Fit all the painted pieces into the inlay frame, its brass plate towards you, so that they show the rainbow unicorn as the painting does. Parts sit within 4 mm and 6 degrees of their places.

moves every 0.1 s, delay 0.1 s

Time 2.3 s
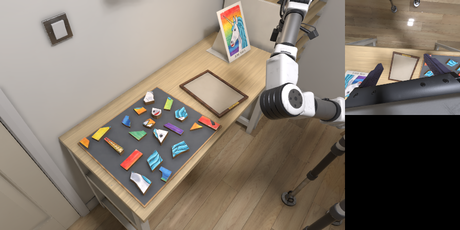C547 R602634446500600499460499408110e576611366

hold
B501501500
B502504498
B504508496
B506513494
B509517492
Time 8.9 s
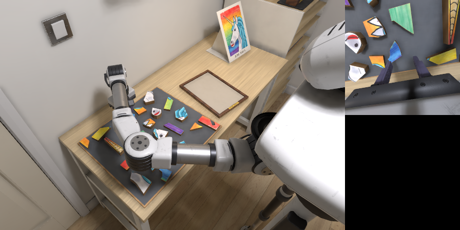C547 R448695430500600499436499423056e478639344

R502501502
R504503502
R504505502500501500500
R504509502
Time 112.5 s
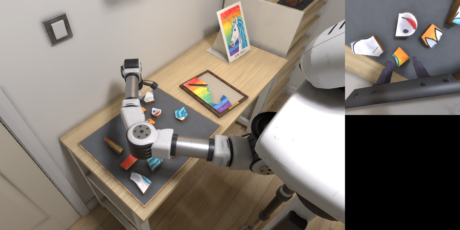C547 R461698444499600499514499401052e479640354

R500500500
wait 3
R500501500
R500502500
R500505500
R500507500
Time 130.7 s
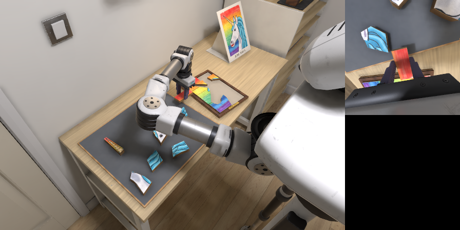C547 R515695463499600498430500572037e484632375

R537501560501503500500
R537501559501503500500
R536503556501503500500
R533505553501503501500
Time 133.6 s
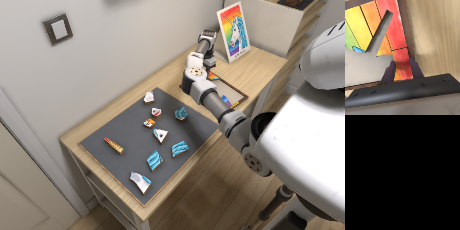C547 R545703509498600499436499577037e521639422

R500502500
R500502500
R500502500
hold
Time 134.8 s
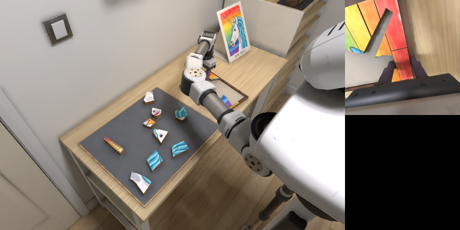C547 R545704509498600500436499577046e520640421

R500497500
R500492500
R499486500
R499482498
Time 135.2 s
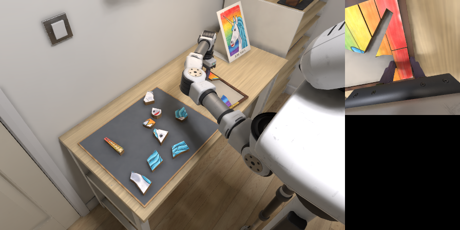C547 R545703509498600500436499577041e520639421

R498481493
R496484485500501500513
R492490475
R489496463500502499500
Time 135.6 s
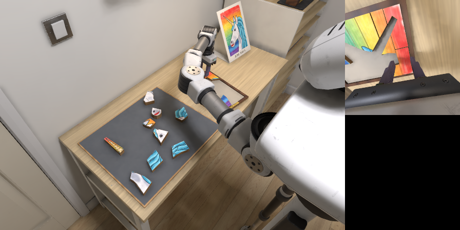C547 R544695506498600500437498577041e517635419

R486498453500502499500
R483498443499503500500e457498456
R480499436499503500500
R479500431499503500500
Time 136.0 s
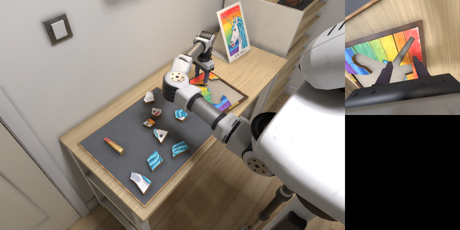C547 R538694488498600501439498579054e501633404

R479500429499503499500
R480500429499503499500
R479500429499503499500
R478500429499504500500
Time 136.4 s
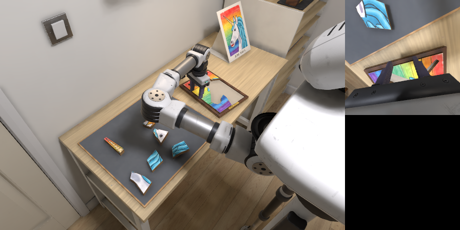C547 R530694460499600500442499582054e486631379

R478500429499504500500
R479500429499503500500e490502424
R479500429499503500500
R479501430499503500500
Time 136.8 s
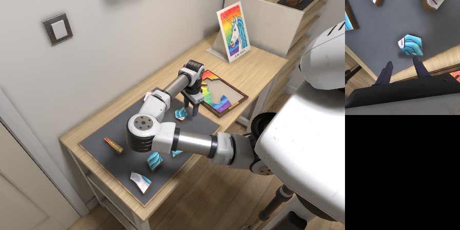C547 R521694431499600500446499584054e479630350

R479502433499503500500
R482504439499503499500
R484507448499503499500
R488508459499502500500
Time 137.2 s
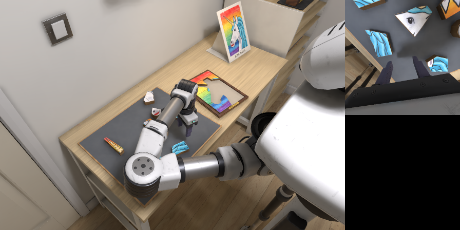C547 R512695404499600500450500587054e483631318

R491507470
R494505481499501500500
R496503490
hold
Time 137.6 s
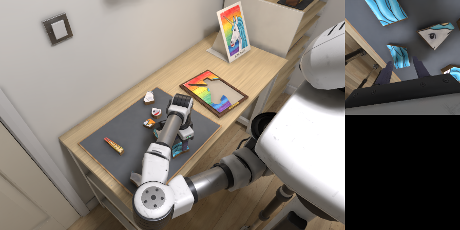C547 R508698391500600499452500588054e490633302

hold
R500500499
hold
hold
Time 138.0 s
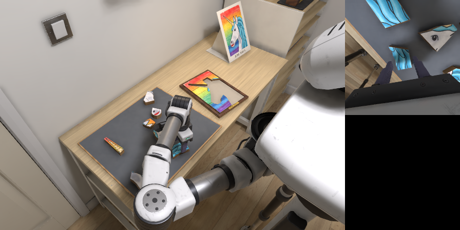C547 R508698389500600499452501588054e490633301

hold
R500501500
R500502500
R500504500
R500506500
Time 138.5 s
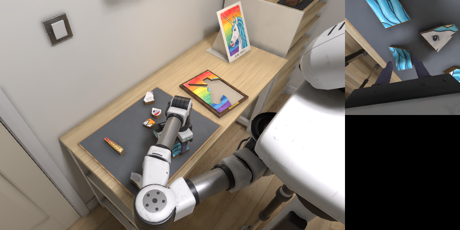C547 R508699389500600499452501588054e490633301

R500508500
R500509500
R500508500
R500507500
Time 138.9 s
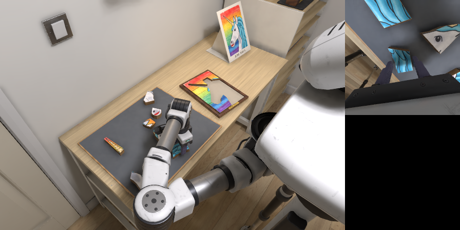C547 R508702389500600499452501588054e490634301

R500505500
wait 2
R500500500500500500460
R500500500500500500460
R500500500500500500460
hold
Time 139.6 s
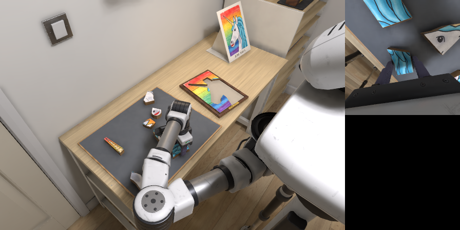C547 R508704389500600499452501588054e490635301

hold
R500500500500500500460
R500500500500500500490
R500500500500500500490
R500500500500500500490
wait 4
R500498500
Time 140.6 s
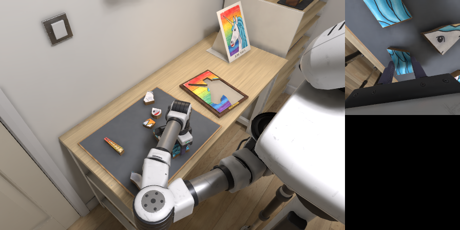C547 R508704389500600499452501588044e490635301

R500496500e500503500
R500490500e501498499
R500484501e501493500
R502480503500501500500e500489503
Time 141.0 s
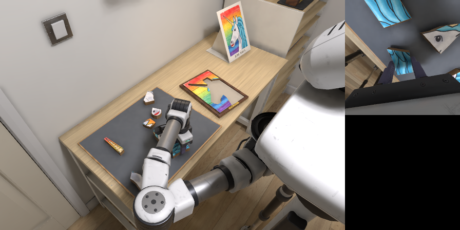C547 R508701389500600499452501588044e490636301

R505480506500503500500e497491507
R511486511500506500500
R517492519500509500500
R525497528500513500500
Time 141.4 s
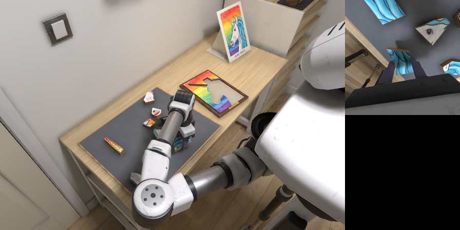C547 R511694393500600499457501590044e489632304

R532499535500516500500
R538500542500520499500
R542500547500522499500e484502576
R545500550500523500500
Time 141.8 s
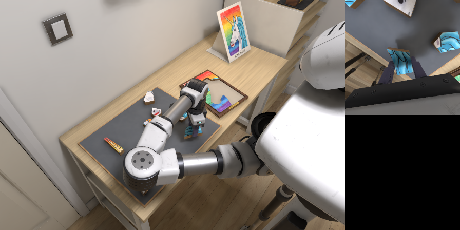C547 R525694408500600498480502598044e481630325

R547500551501524500500
R547500552501525500500
R546500552501524499500
R546500552500524499500e520506575
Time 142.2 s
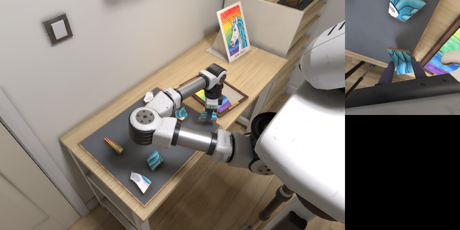C547 R544694429499600499515502599044e480630360

R546500551501524500500
R546500551501524500500
R545501551501524500500
R543504550500523500500
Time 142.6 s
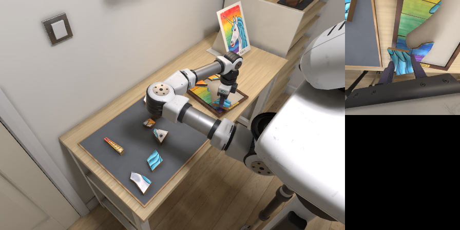C547 R563694450499600499547502588044e491631389

R540507546501521500500
R534510540501518499500
R528512533501515499500
R520512524501511500500e522513521
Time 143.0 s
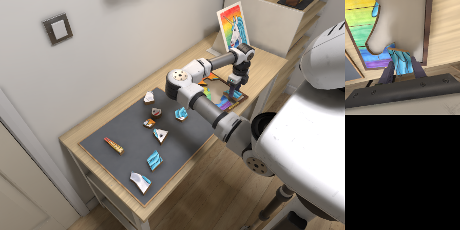C547 R579697467499600499570502571044e506633410

R513510517501508500500e516509514
R507507509e508507507
R503503505500502500500e505502504
hold
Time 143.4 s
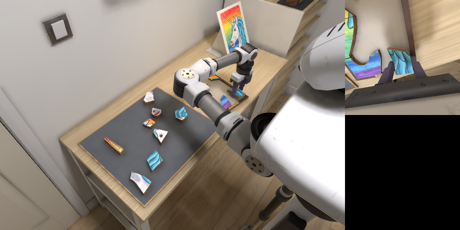C547 R585700473499600500577501564044e513637416

hold
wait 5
R500501500500500501500
R500502500
R500502500500500501500
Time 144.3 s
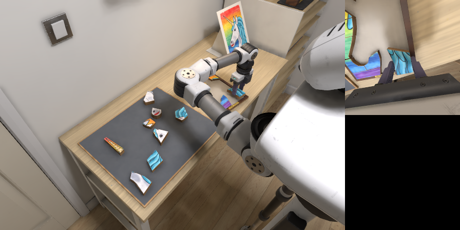C547 R585701473498600499577502564044e514637417

R500502500
R500503500
R500504500
R501504500500500499500
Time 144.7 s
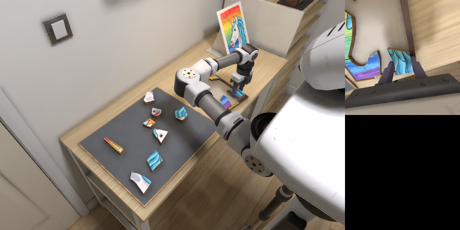C547 R585702473497600499577502564044e514637417

R502503500501500498500
R501503500
R500502500500500499500
hold
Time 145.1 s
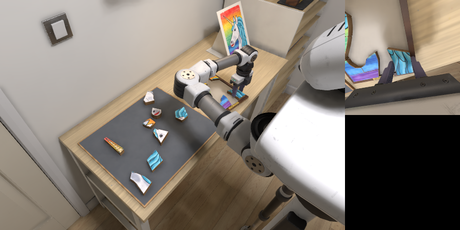C547 R585703473499600500577501564044e514639417

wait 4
R500501500500500500514
R500501500500500500504
R500500500
R500498500
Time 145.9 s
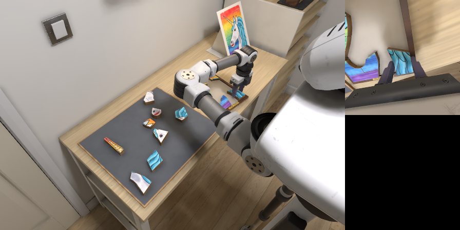C547 R585703473499600500577501564044e514639417

R500493500
R500487499
R498483498
R496482496500501500500
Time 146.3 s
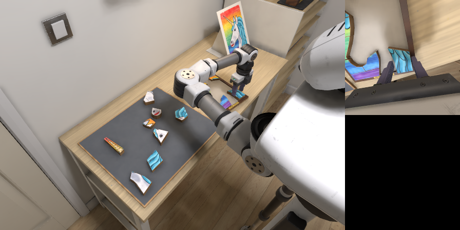C547 R585701473499600500577501564048e514637416

R490485490500503500540
R483490483500505500540
R475496474500508500540
R468498466500510500540
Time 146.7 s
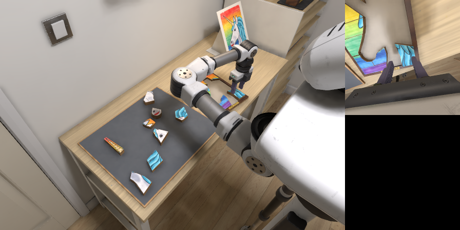C547 R581695469499600500579501561049e509634413

R461499459500512500537
R455500454500514500500
R452500450499515500500e461504442
R451500448499515500500
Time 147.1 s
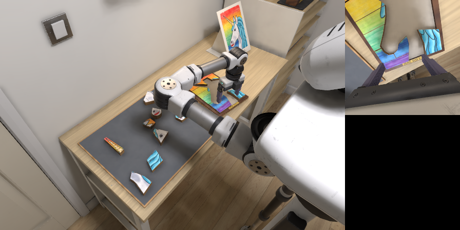C547 R566694454500600501588500547101e495633396

R450500448499515500500
R450501448499516500500
R450501448499516501500
R450500448500516501500
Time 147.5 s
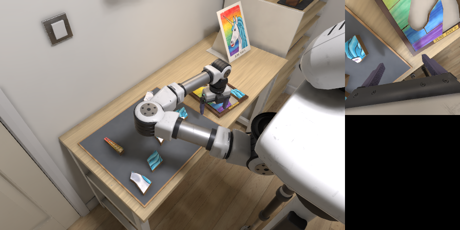C547 R545694433500600500596500527101e481635367

R450500448500515500500e496507413
R449500448499515500500e504510413
R449500448499515500500e513509415
R450500448499516501500e520508417
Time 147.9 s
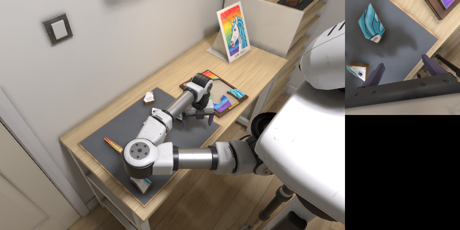C547 R525694412500600500600500505101e479638332

R450500447499516501500e528508423
R450500448499515501500e532507430
R449500448499515500500e536506437
R449499448499515500500e536505446
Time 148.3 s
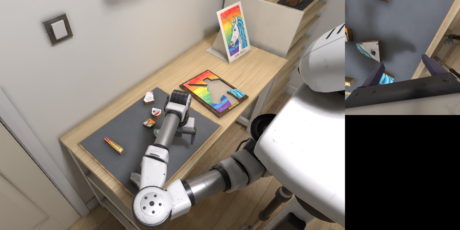C547 R505695390500600499599500483101e490641300

R451503449499515500500
R453502452499514500500
R457505456499513501500
R463506462500511501500
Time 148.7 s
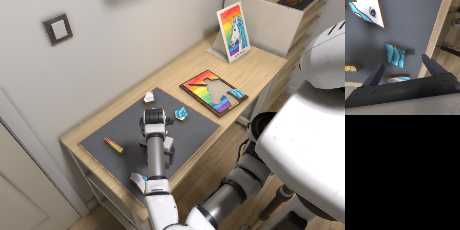C547 R485695370501600499593499463101e504644281

R472507471500509500500
R479506479499507500500
R487504487
R493502493500502501500
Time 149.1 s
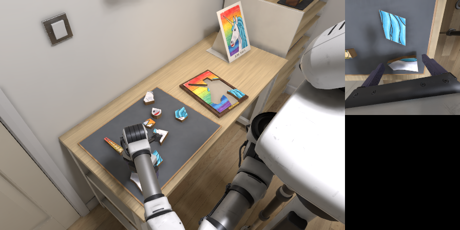C547 R472697357501600499587499451101e511645275

R497501498
hold
hold
R500500500
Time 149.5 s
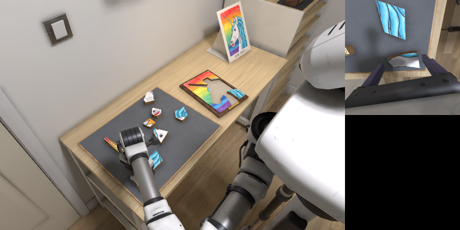C547 R470698355500600499586499449101e512645274

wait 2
R500501500
R500502500
R500504501
R501506501
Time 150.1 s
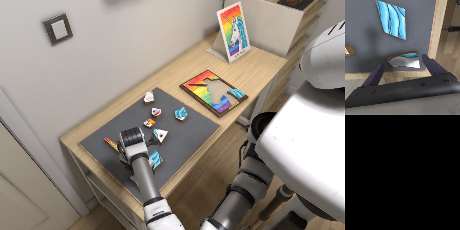C547 R470698355500600499586500449101e512645274

R501508500
R500508500
R500507500
R500506500
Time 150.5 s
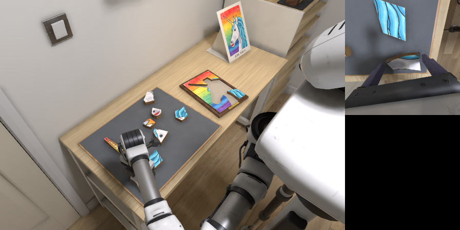C547 R471701355500600499586499449101e512647274

R500505500
hold
R500501500
hold
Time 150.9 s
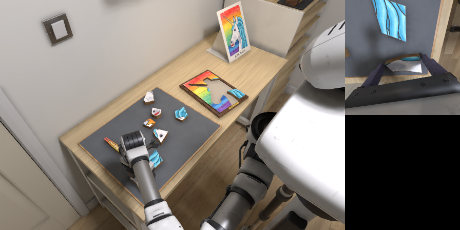C547 R470703355500600499586499449101e512648274

R500500500500500500460
R500500500500500500460
R500500500500500500460
hold
R500500500500500500460
R500500500500500500490
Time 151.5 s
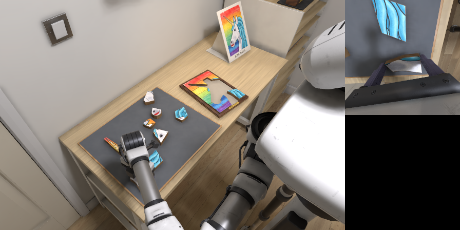C547 R470703355500600499586500449091e512648274

R500500500500500500490
R500500500500500500490
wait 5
R500498500
R500495500
R500488500
R501482501
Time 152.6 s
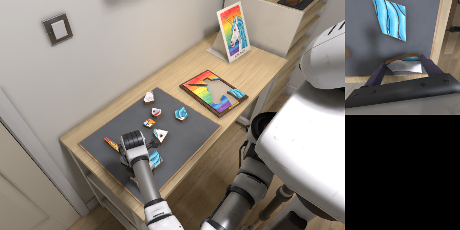C547 R471702355500600499586500449091e512647274

R503479504e497493502
R507481508500501500500
R514487515
R522493523500502500500
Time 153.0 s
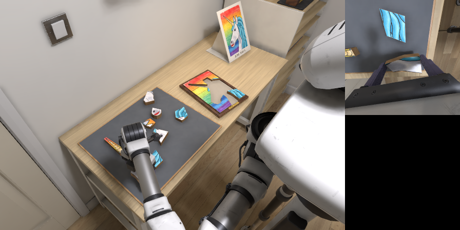C547 R472694358500600499586500449091e511644275

R531498533500503500500
R538500541500504500500
R544500547500505499500
R547500552500505499500
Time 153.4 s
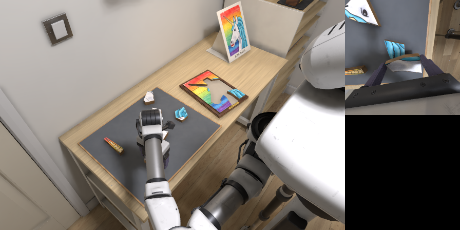C547 R486693372499600499584500445091e505642281

R549500554501505499500e463498550
R550500555501505500500e462499560
R550500554501505500500
R550499555500505500500
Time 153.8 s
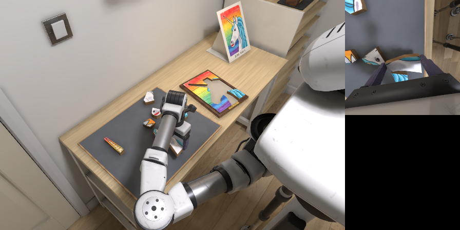C547 R506693394499600499579500439091e490641301

R551502554500504499500
R550500555501504499500
R550500555501505499500
R549499555501505500500e501497587
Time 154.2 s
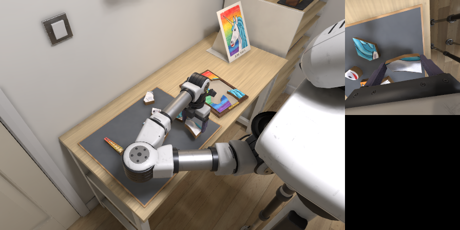C547 R527693416499600499575500434091e479638334

R550500555500505500500e508499585
R550500555500505500500e516500582
R549500555501505499500
R549500554501505499500
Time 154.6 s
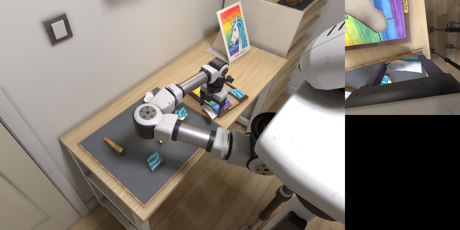C547 R547693438499600499571500429091e482636370

R547501553501505500500
R545503551501504500500
R539506544501504500500
R532508537501503500500
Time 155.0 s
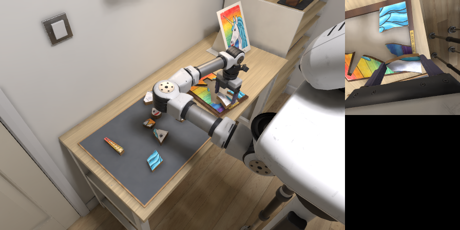C547 R567694458499600499566500425091e495636397

R523508528501502500500
R515507519
R507504511500501500500
R503502505
